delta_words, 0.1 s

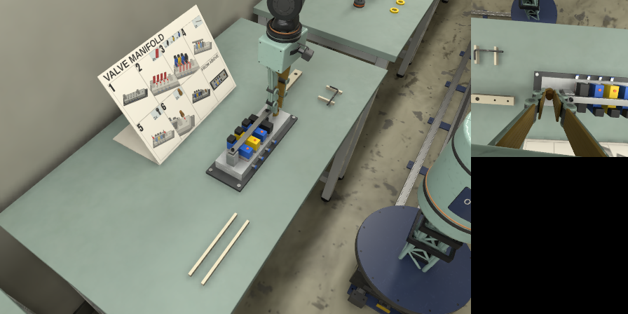R 124 766 830, 0 100 0, -61 0 -79, 21. Camera 1733, 0 78 63, 100 0 0

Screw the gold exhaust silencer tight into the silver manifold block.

R right 0 cw 21 close 21
